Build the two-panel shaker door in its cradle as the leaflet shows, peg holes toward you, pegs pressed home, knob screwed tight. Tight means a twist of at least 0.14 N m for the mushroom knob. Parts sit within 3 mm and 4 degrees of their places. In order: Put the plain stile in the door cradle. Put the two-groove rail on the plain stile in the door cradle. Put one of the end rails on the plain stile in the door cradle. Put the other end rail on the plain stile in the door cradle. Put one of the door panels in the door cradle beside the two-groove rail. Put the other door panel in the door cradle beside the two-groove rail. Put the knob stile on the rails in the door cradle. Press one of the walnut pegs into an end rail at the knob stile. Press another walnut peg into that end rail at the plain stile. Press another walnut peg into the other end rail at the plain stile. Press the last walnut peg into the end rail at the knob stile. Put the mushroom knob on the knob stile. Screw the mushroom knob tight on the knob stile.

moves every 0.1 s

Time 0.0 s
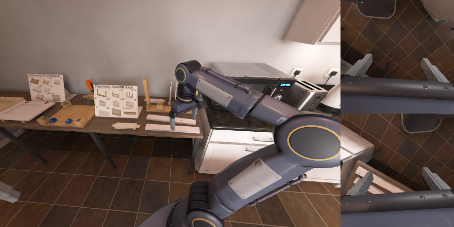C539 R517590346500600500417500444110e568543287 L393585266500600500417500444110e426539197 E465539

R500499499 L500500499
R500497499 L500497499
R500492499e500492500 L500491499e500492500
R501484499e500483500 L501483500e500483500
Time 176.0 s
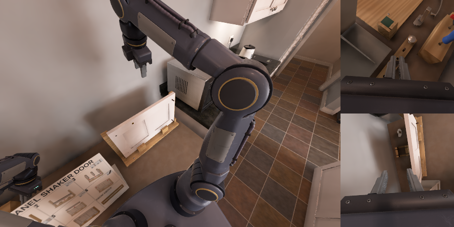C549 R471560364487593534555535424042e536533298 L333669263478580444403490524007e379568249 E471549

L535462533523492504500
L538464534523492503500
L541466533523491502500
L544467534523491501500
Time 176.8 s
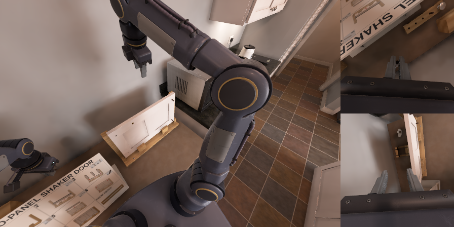C549 R471561364487593534555535424042e536533298 L365644287480598494403480491007e402542229 E471549

L553473527523491496500
L553473524522491496500
L549475520519492496500
L544477517517493495500
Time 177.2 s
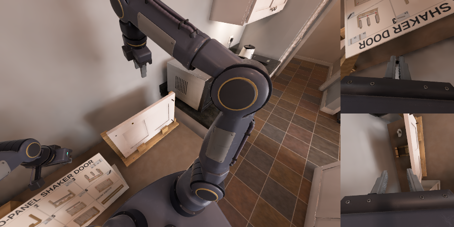C549 R471560364487593534555535424042e536533298 L385633298484596522404490473007e415536219 E471549

L535482512511496496500
L525486508506498498500
L513492503
L506496501
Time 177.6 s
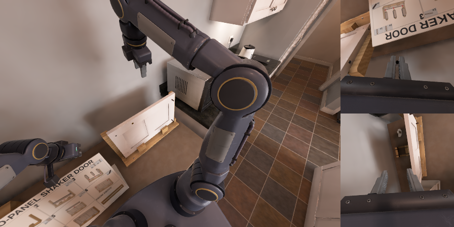C549 R471561364487593534555535424042e536533298 L398626302486593534406498467007e421535214 E471549

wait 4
L500500499
hold
L500500499
hold
hold
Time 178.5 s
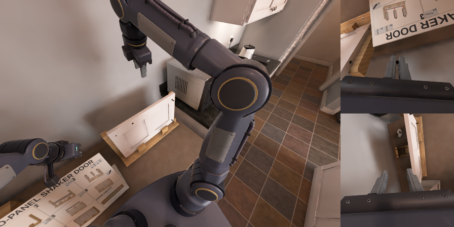C549 R471560364487593534555535424042e536533298 L398626302486593534406498467007e421535214 E471549

B498502505
B490508518
B480516536
B471522552
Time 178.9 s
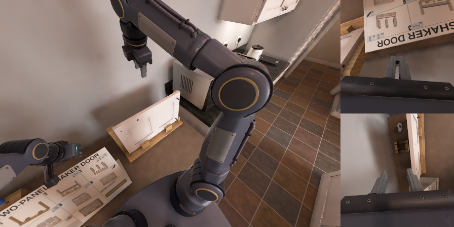C549 R471561364487593533555535424042e536533296 L398626301486593533406497467007e421535212 E471549

B466526562
B465526563
R501500501500501500500 B469524557
B475519546
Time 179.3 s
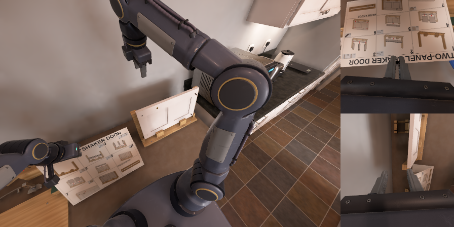C549 R471560364488593534555535424042e537533300 L399626303486593534406498467007e421535218 E471549

B486511526
R503501504
hold
hold
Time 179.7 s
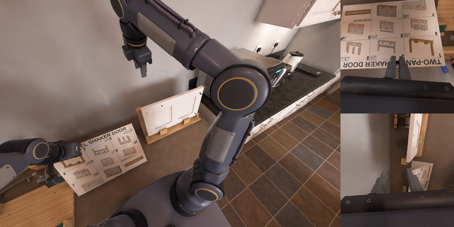C549 R471561365487593534555535424042e536533298 L399626302486593534406498467007e421535214 E471549

hold
hold
hold
hold
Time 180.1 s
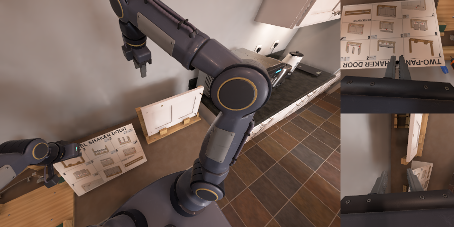C549 R471560364487593534555535424042e536533298 L398626302486593534406498467007e421535214 E471549

hold
L513502509
L526505519
L541509528
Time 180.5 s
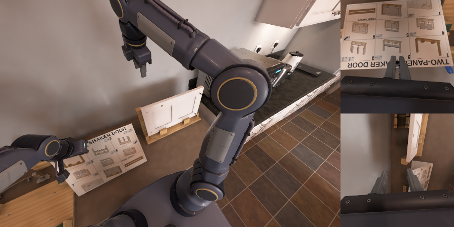C549 R471560364487593534555535424042e536533298 L403627306486593534406498467007e418535217 E471549

L551511533
L557513533
L557514531
L558517529
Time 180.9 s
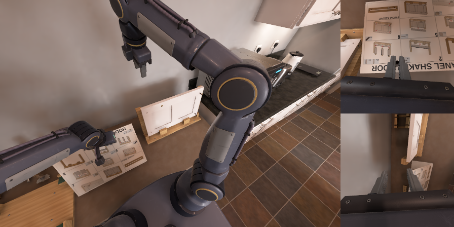C549 R471560364487593534555535424042e536533298 L428633321486593534406497467007e410538236 E471549

L558520528501500500500
L556523527503499503500
L554526526505498506500
L551531526507498509500e538517567
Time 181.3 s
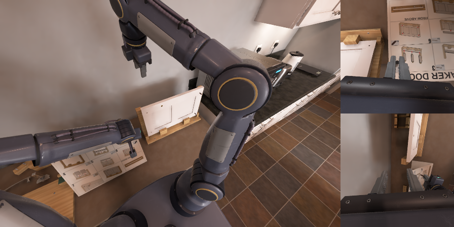C549 R471560364487593534555535424042e536533298 L448642330481591536406494466007e416543262 E471549

L546535525508497510500e546522564
L541541525509497511500e554529561
L536546525509497511500
L528549526508497511500
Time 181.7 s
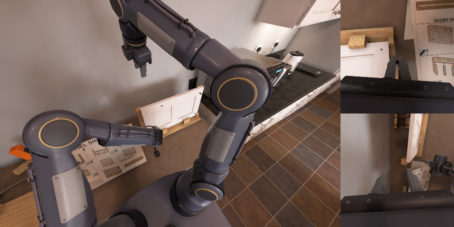C549 R471560364487593534555535424042e535533298 L467661342465582546410483460007e437554287 E471549

L521551526508497511500
L514550525508498510500
L507544523507498509500
L501533519504499506500
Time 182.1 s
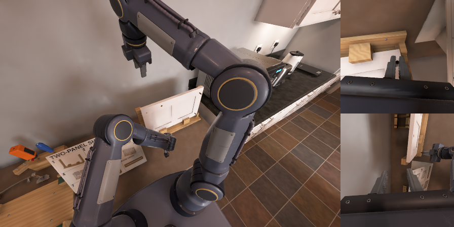C549 R471560364487593534555535424042e535533298 L472681352452571552414475455007e458573300 E471549

L498522514502499503500
L497511508
hold
hold
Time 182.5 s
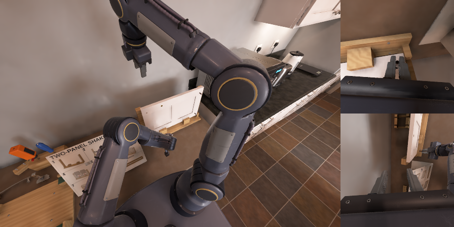C549 R471560364487593534555535424042e535533298 L472685356451570552415474455007e462580303 E471549

hold
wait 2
L498499498
hold
hold
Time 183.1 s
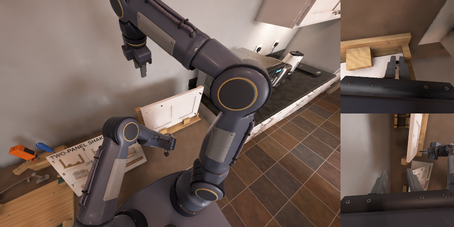C549 R471560364487593534555535424042e535533298 L472685355451570552415474455007e461579303 E471549

L500499499
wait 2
L498499502
L496500506
L494500508
L495500507
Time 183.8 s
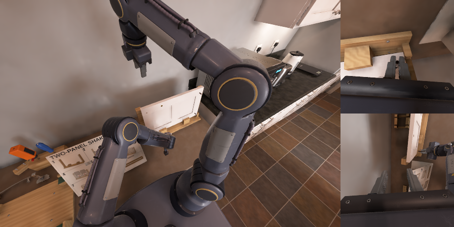C549 R471560364487593534555535424042e535533298 L471685357451570552415474455007e461580304 E471549

L497499504
hold
L499499499
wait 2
L499499500
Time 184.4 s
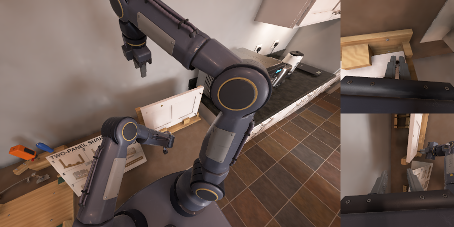C549 R471560364487593534555535424042e535533298 L470685359451570552415474455007e460580304 E471549

L498499501501500499500
L497499502
L497499503
L497499504
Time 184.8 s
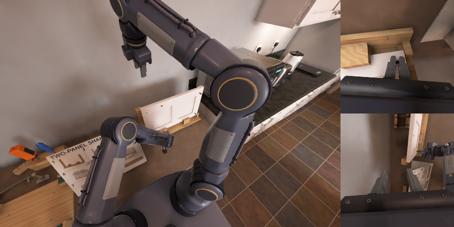C549 R471560364487593534555535424042e535533298 L469685360451570553415475455007e459580304 E471549

L497500504
L497500504
L497499503
L497499503
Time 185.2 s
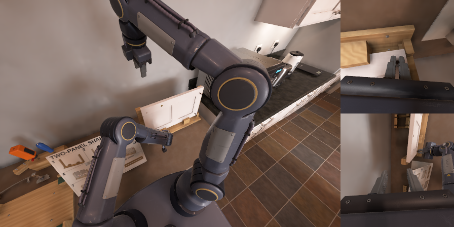C549 R471560364487593534555535424042e535533298 L468685362452570553415475455007e459581304 E471549

L498499502
hold
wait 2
L499499500
L498499501
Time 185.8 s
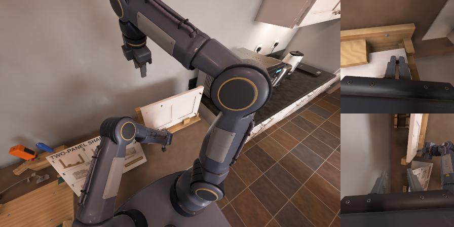C549 R471560364487593534555535424042e535533298 L467685363452570553415475455007e458581305 E471549

L498499501
L498499502
L497499503
L496499504
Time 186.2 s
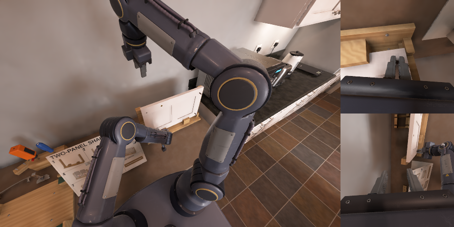C549 R471560364487593534555535424042e535533298 L467685364452570552415475454007e458581305 E471549

L496499505
L495499506
L495499507
L494499508
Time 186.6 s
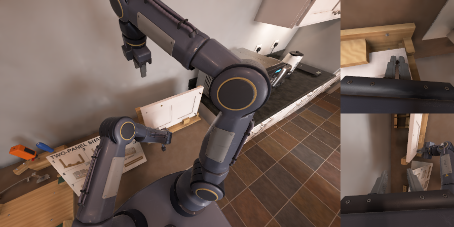C549 R471560365487593534555535424042e535533299 L467685364452570552415475455007e457581305 E471549

hold
hold
hold
L497498503502500501517
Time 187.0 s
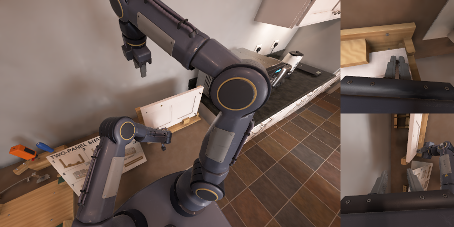C549 R471560365487593534555535424042e535533299 L467685365452571552414475455007e457581305 E471549

L498498499
L499498498
hold
hold
